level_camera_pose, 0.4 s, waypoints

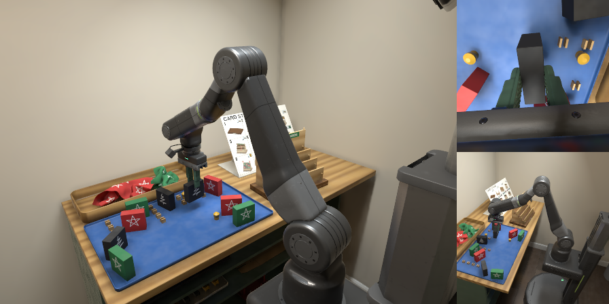R -141 505 982, 0 100 1, -73 -1 68, 26. Base. Camera 618, -1 36 93, 100 2 0
R465626496500600501427499568026 B500500500

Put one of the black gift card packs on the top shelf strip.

R496606505497600503431495572000
